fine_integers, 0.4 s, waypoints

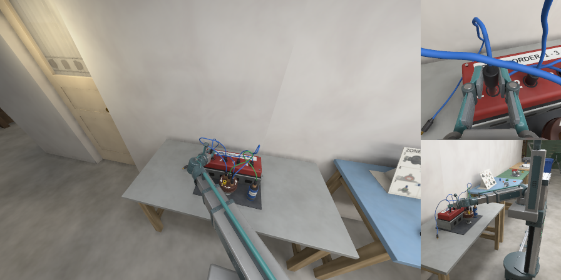R 706 354 248, 92 -18 -35, -20 -98 0, 22. Base. Camera 39 191 901, 76 19 -63, 25 -97 0
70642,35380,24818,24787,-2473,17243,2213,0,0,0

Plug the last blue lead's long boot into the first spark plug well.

71520,35036,24609,24673,-2498,17394,44,1,2,1
